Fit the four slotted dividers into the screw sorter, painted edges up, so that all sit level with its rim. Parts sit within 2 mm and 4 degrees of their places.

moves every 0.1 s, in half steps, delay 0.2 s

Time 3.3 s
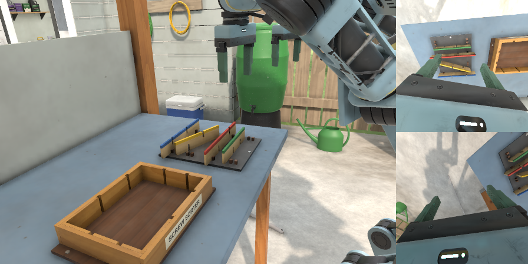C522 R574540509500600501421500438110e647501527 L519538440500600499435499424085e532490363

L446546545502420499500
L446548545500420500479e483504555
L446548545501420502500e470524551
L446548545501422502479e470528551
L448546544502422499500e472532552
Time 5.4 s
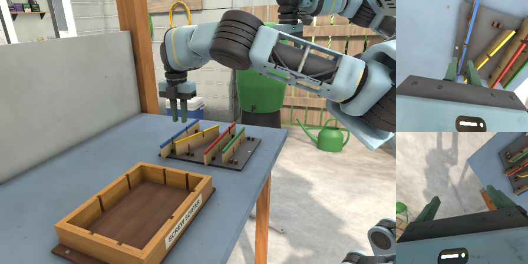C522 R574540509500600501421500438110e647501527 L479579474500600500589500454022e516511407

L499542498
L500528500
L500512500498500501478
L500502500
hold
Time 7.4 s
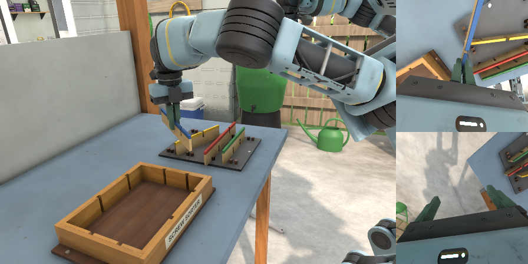C522 R574540509500600501421500438110e647501527 L477571441501600500590500544005e518505376

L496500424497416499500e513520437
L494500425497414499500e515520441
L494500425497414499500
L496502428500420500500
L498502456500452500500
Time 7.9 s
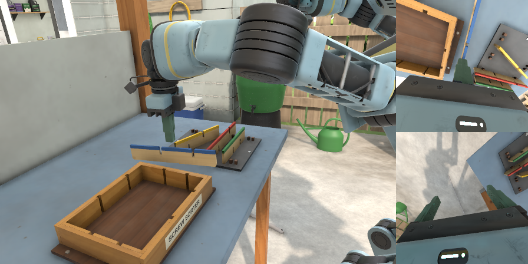C522 R574540509500600501421500438110e647501527 L475571420501600500529500596000e522509359

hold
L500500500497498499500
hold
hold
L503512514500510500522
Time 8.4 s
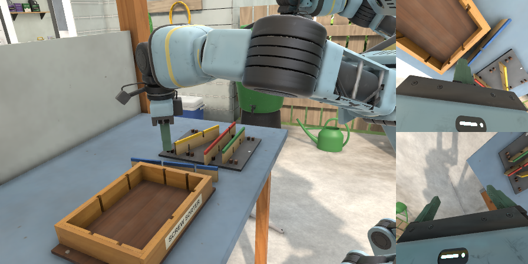C522 R574540509500600501421500438110e647501527 L474571410501600501492499600000e524512351

L504522530500522500500
L503528537500530500500
L503528537500536500500
L502532535502540499500
L501538529503538501500
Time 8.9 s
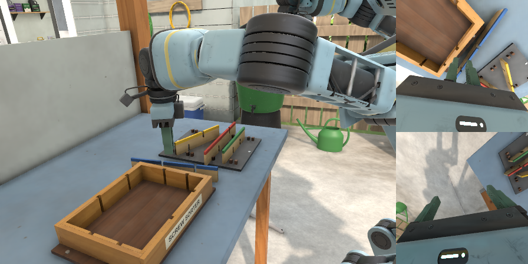C522 R574540509500600501421500438110e647501527 L475575415501600500505500600022e522511355

L503548519501524502500
L501554511500510500500
L500550504
L500540500
L500524500
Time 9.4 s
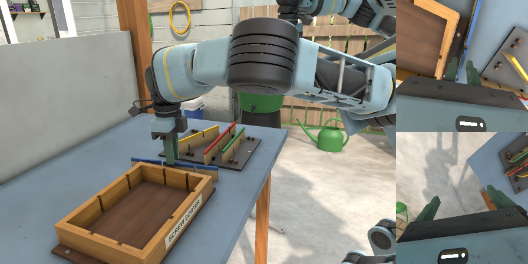C522 R574540509500600501421500438110e647501527 L476587422501600500532500595022e519513361

L500512500500500500478
hold
hold
hold
L500496500
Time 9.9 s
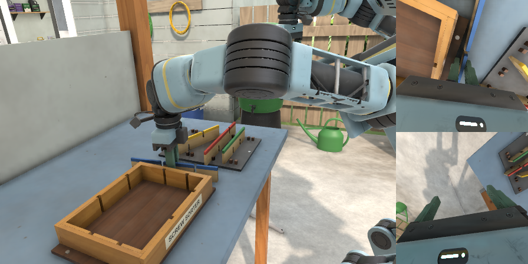C522 R574540509500600501421500438110e647501527 L476593422501600500532500595007e518515362

L500474500
L500448500
L501418497500498500500
L501402488500492500500
L498418461500466500500e521492462
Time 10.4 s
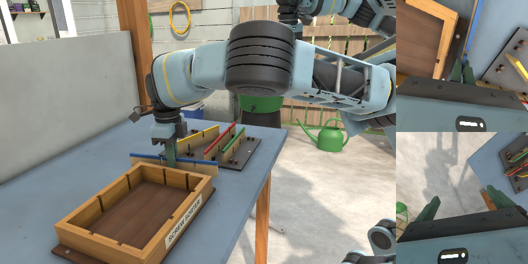C522 R574540509500600501421500438110e647501527 L476587422501600500532500595005e519513361

L496450430500440500500
L494478416499426498500
L494492416497422499500
L495500418497420499500
L495502418498420501500e535490458
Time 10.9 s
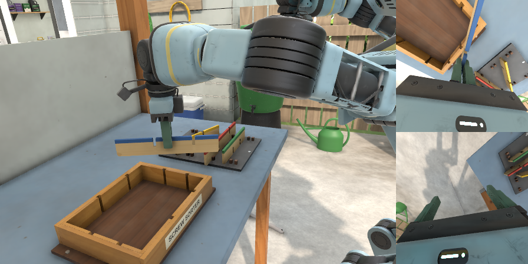C522 R574540509500600501421500438110e647501527 L475569409501600501493499600005e524513350

L496504415497420499500
L496506417497422499500
L495516422498432501500
L494524429498446501500
L496532453499468498500
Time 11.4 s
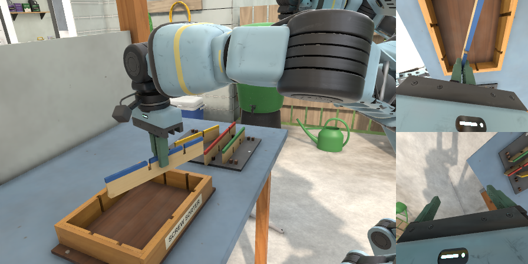C522 R574540509500600501421500438110e647501527 L473570386500600500426500568005e534510339

L498532479500488500500
L499522494
L500508500
hold
hold
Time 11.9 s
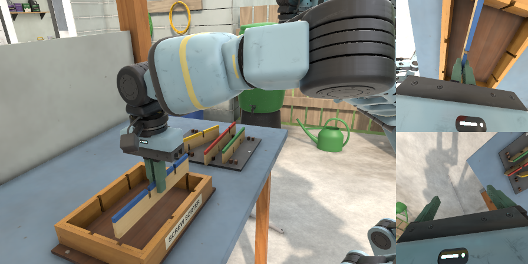C522 R574540509500600501421500438110e647501527 L472577375500600500411500545005e537509336

hold
L499502503501498497500
L500504504504498496500
L500508504
L500508500504500498500
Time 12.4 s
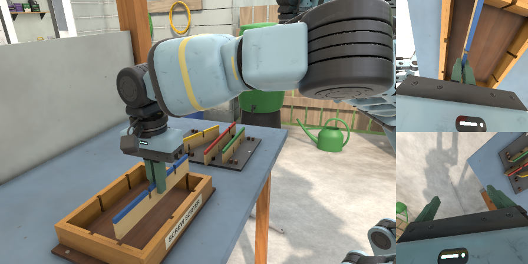C522 R574540509500600501421500438110e647501527 L472577376501600501411500545005e537509336

L500510500
L500510500
L499510498
L497508495
L497508495
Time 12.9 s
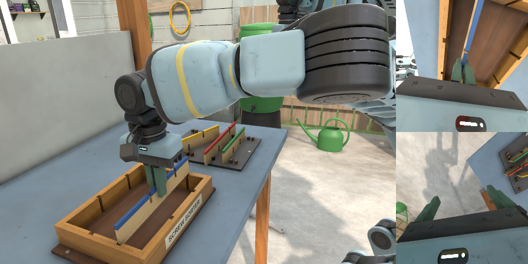C522 R574540509500600501421500438110e647501527 L472580376502600503411501545005e536510336

L499510498498500501500
L500510500496500502500
L501512502496500502500
L501510502
L501510502498500501500
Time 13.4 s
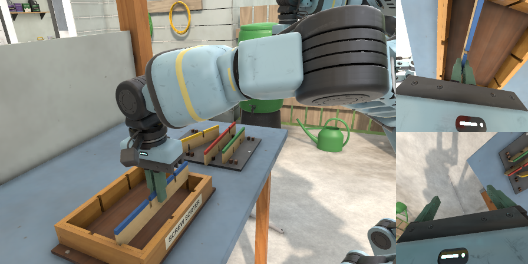C522 R574540509500600501421500438110e647501527 L472583375501600502411501545005e536511336

L501510502
L501510502
L500510500
L500510500
L500510500
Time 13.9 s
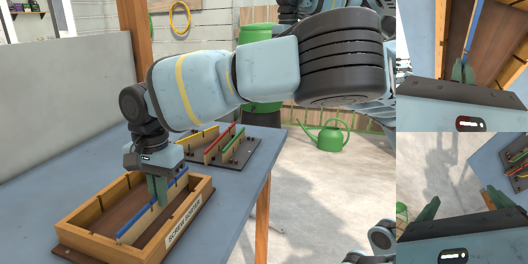C522 R574540509500600501421500438110e647501527 L472585376501600501411501545005e535511337

L500510500
L500510500
L500510500
L501510502
L501510502
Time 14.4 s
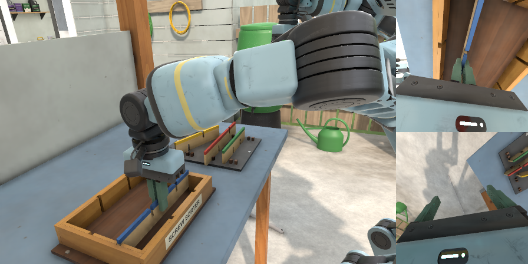C522 R574540509500600501421500438110e647501527 L472588376501600501411501545005e534512337

L501510502
L500510500
hold
hold
hold
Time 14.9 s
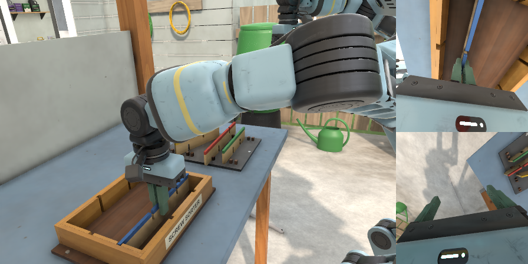C522 R574540509500600501421500438110e647501527 L472590376501600501411500545005e534513337

L501502502500500500510
L501500502500500500517
hold
hold
L499498498
L499494498
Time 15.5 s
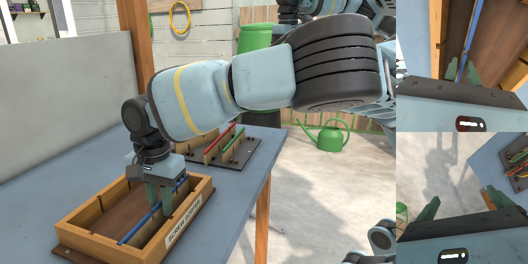C522 R574540509500600501421500438110e647501527 L472591376501600501411500545022e534513337

L500472500e506496495
L501448506500502500500
L507432528500512500500
L514430555500528500500
L517454574500552500500
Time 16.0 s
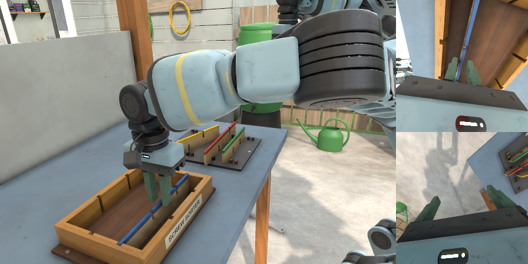C522 R574540509500600501421500438110e647501527 L472583377501600501411500546022e535512336

L516480577500574500500
L514496569500582500500
L513500563502582499500
L514502560502582499500e470542517
L513502558500582500500
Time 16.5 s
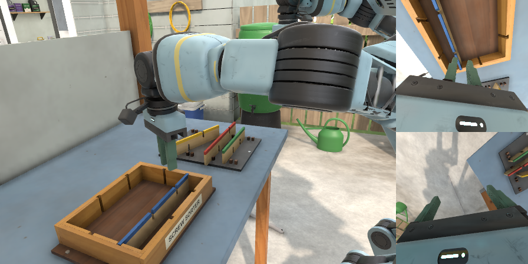C522 R574540509500600501421500438110e647501527 L477574396501600500453501588022e530514340

L513500558501582502500
L513500558503582501500
L514500560502582499500
L512500559502582499500
L512500559503582501500
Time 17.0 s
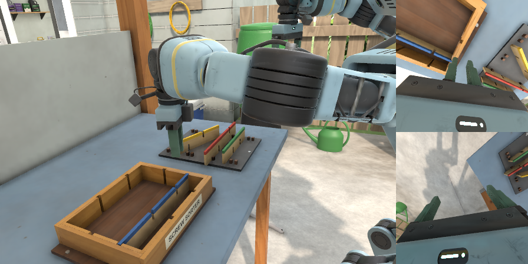C522 R574540509500600501421500438110e647501527 L481574412501600499529500596022e523520347

L512500559503582501500
L512500561500582500500
L512500561500582500500
L513500558503582501500
L512498556503584501500
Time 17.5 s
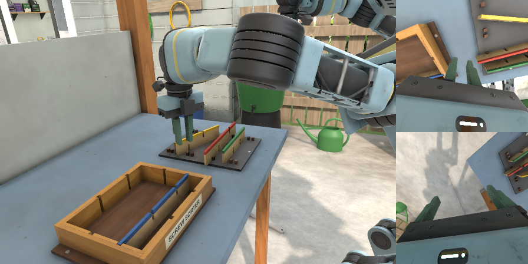C522 R574540509500600501421500438110e647501527 L485575429501600498588500547022e520511360

L512498559502584499500
L512500561500582500500
L513502563500582500500
L514500564500582500500e491500554
L516500572502574499500
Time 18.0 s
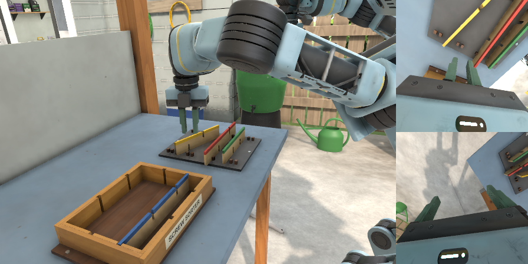C522 R574540509500600501421500438110e647501527 L488575445500600498596499471022e517507374

L516500577502560499500
L512500565501536502500
L510500547501516502500
L505500524
hold
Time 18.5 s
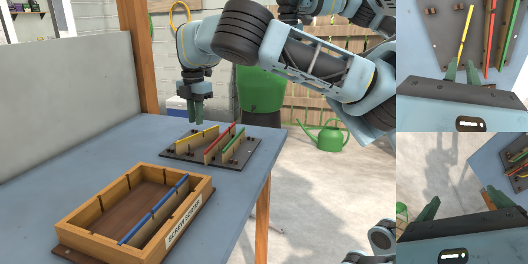C522 R574540510500600501421500438110e647501527 L493575464500600498568499426022e516506391

hold
hold
L500520500
L499540498502500499500
L499550498
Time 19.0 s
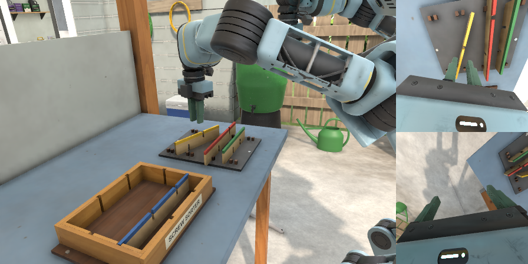C522 R574540509500600501421500438110e647501527 L493575466499600499567500426022e516505394

L497550499
L500550500
L500542500
L500526500
L500510500500500500478
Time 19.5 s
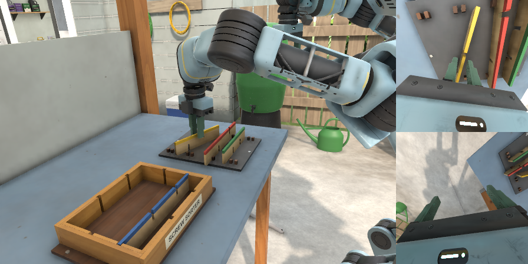C522 R574540509500600501421500438110e647501527 L493589466500600499567499426022e515510395

hold
L500502500
hold
L500496500
L500472500
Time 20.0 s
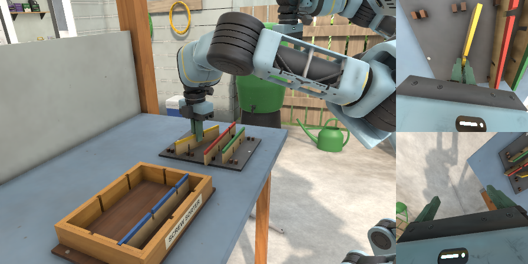C522 R574540509500600501421500438110e647501527 L493591466500600499567499426005e514511396

L499444498
L496416487500498500500
L489406465500492500500e510476457
L477430431500472500500
L463466400500450500500
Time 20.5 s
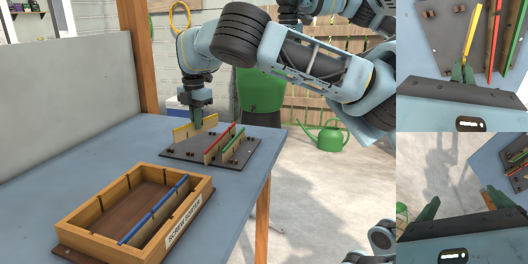C522 R574540510500600501421500438110e647501527 L492577464500600500568500427005e516507393

L459490386499432498500
L458498385499422498500
L459502382499416498500
L460502384497416499500
L459502382497414499500e513554422
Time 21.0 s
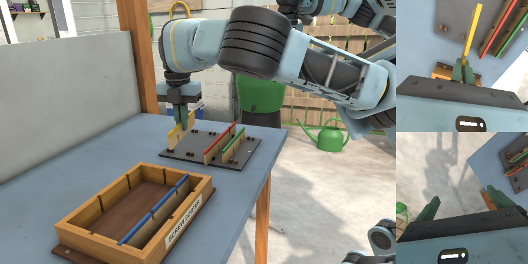C522 R574540509500600501421500438110e647501527 L482570436501600500597500475005e518509370

L458502385497416499500e512566429
L457504383499416498500e512574438
L457502383497416499500e511584450
L457502383497416499500
L458504385497422499500
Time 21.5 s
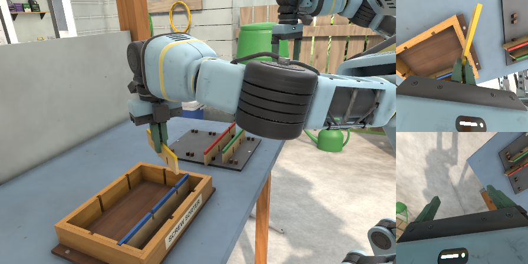C522 R574540509500600501421500438110e647501527 L470570404501600501586498552005e521525349

L462514394497442499500
L467524407497462499500e505556497
L479530435497480499500e509526491
L488532463497492499500e508520494
L495520485498498501500e504510496
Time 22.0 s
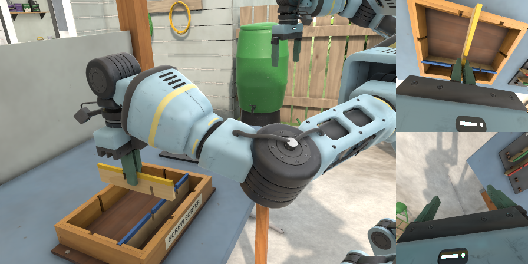C522 R574540509500600501421500438110e647501527 L460573377501600502546498589005e522549344

hold
hold
hold
L500500500
hold
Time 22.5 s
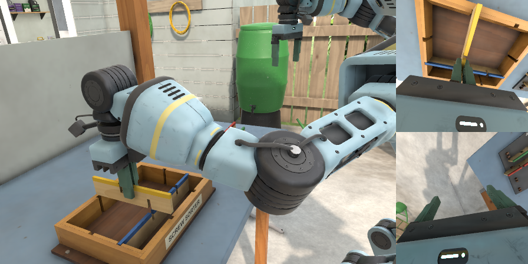C522 R574540509500600501421500438110e647501527 L459577374501600501545499589005e523551343

L501502497497500499500
L501502497494502496500
L499504498496502496500
L499508498497500495500
L500510500
L498510501
L496510502
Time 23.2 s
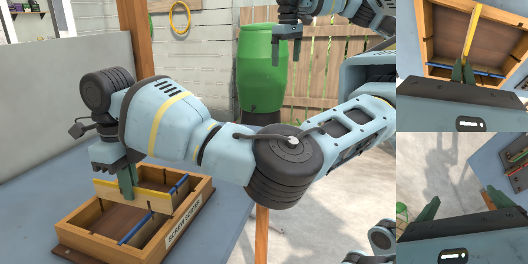C522 R574540509500600501421500438110e647501527 L459578373504600498545500589005e523548343

L496510502
L496508502499500503500
L498510501500500504500
L500512500503500505500
L501514497
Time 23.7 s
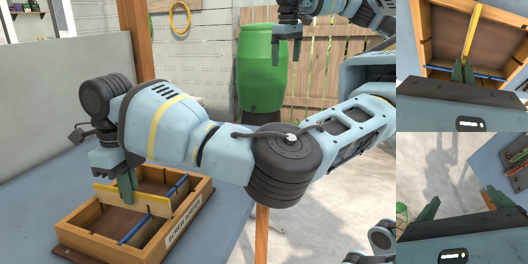C522 R574540509500600501421500438110e647501527 L458581374504600497545500589005e523548344

L501510497502500504500
L501510497e507506492
L501512497e505500493
L501510497
L499512498
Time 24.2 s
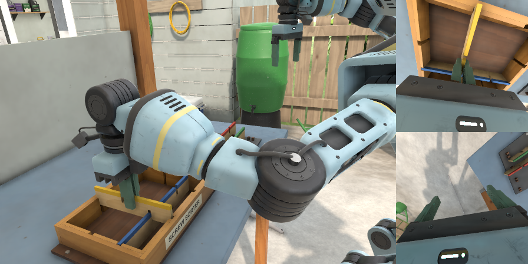C522 R574540510500600501421500438110e647501527 L458584374501600499545500589005e524554342

L499512498
L499512498
L501512497
L501512497e501500497
L501510497e502492495
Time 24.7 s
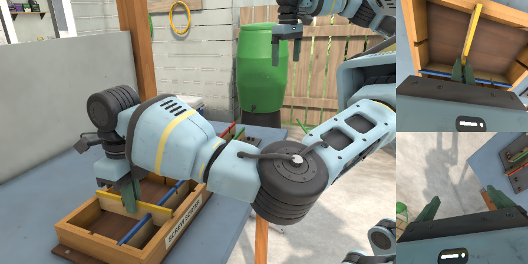C522 R574540509500600501421500438110e647501527 L459586374501600499545500589005e525555342

L501510497
L501512497
L501514497
L501512497
L501508497
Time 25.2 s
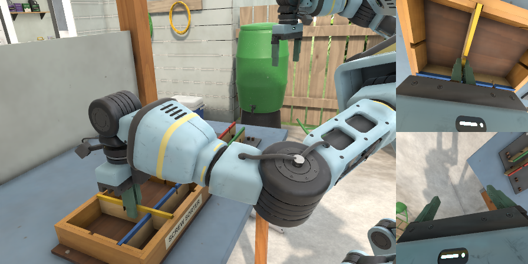C522 R574540510500600501421500438110e647501527 L459589374500600499546500589005e525555341

hold
hold
L501504497499500498510
L501500497499500498517
hold
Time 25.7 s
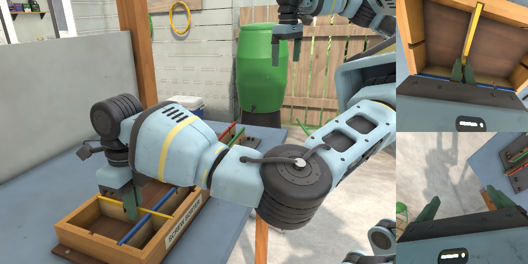C522 R574540509500600501421500438110e647501527 L459590374499600500546501589005e526556341

hold
hold
L498494501
L497474499
L502450504
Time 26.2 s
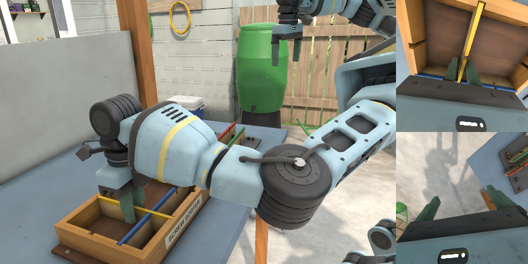C522 R574540509500600501421500438110e647501527 L459590373500600499546501589022e526556341

L515432526500504500500
L529430550500512500500
L545450576500528500500
L555476593500544500500
L559494600502556499500
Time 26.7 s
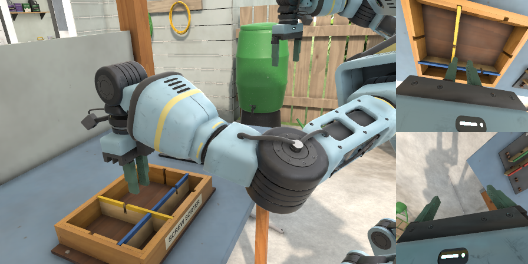C522 R574540509500600501421500438110e647501527 L463575381500600499551501586022e524549342

L560500602502562499500
L561502604502566499500
L561500604502566499500
L563500603502566499500
L561502604502566499500e486424547
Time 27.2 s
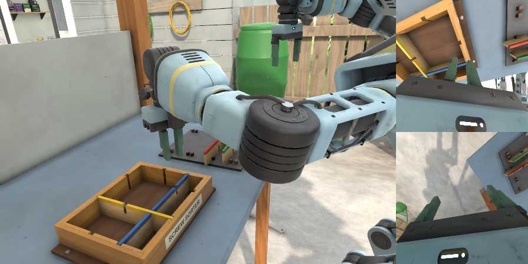C522 R574540509500600501421500438110e647501527 L480574408500600499589501546022e522538345

L561502604502568499500
L562502606503568501500
L562502606503564501500
L560502602502560499500
L555502596502548499500
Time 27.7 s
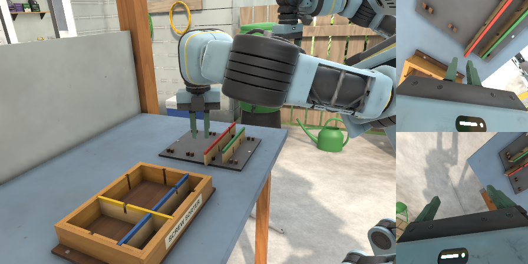C522 R574540509500600501421500438110e647501527 L497574436499600499599501486022e518517360

L546500584502530499500e495474574
L537500564502516499500e497484557
L524502544502508499500
L512500523
L504500507
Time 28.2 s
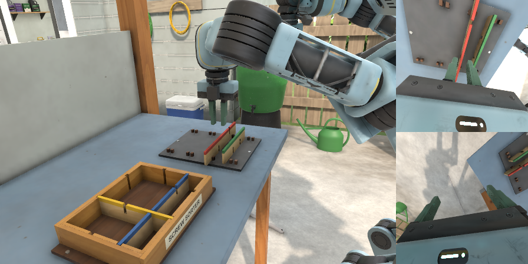C522 R574540510500600501421500438110e647501527 L510575457500600499589500455022e517506381

hold
hold
L500520500
L502540499502500499500
L502550499
